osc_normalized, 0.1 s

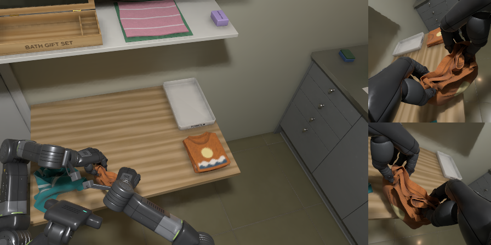R 435 -17 245, 4 15 -99, 96 28 9, 2, tips 20 43 123, 22 61 127, 4 60 125, -13 56 120, -28 55 109. L 439 90 244, 3 -15 -99, -94 33 -8, 5, tips 14 -40 123, 24 -59 127, 4 -61 126, -12 -52 122, -28 -53 109. Base. Camera 49 -365 1244, 60 22 -77, 45 -89 9

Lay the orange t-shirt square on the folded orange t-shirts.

[0.000, 0.000, 0.000, 0.000, 0.000, 0.000, 1.00, 0.000, 0.000, 0.000, 0.000, 0.000, 0.000, 0.000, 0.000, 0.000, 0.000, 0.000, 0.000, 0.000, 0.000, 0.000, 0.000, 0.000, 0.000, 0.000, 0.000, 0.000, 1.00, 0.000, 0.000, 0.000, 0.000, 0.000, 0.000, 0.000, 0.000, 0.000, 0.000, 0.000, 0.000, 0.000, 0.000, 0.000, 0.036, -0.135, 0.036]
